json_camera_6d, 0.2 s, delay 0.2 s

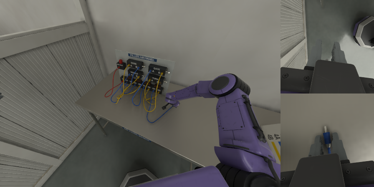R 304 98 843, 41 33 85, 66 54 -52, 23. L -649 10 422, 15 50 85, 83 40 -39, 25. Base. Head -11 46. Camera 692, 0 -70 -72
{"right": {"position": [0.304, 0.098, 0.843], "rotation": [0.629, -0.777, -0.003, 0.662, 0.538, -0.521], "gripper": 0.023}, "left": {"position": [-0.649, 0.010, 0.422], "rotation": [0.538, -0.764, 0.357, 0.829, 0.402, -0.389], "gripper": 0.025}, "base": [0.000, 0.000, 0.000], "head": [-0.194, 0.801]}

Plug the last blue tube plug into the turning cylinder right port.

{"right": {"position": [0.302, 0.089, 0.835], "rotation": [0.631, -0.775, -0.002, 0.662, 0.540, -0.520], "gripper": 0.000}, "left": {"position": [-0.648, 0.010, 0.421], "rotation": [0.538, -0.764, 0.357, 0.829, 0.402, -0.389], "gripper": 0.025}, "base": [0.000, 0.000, 0.000], "head": [-0.193, 0.801]}
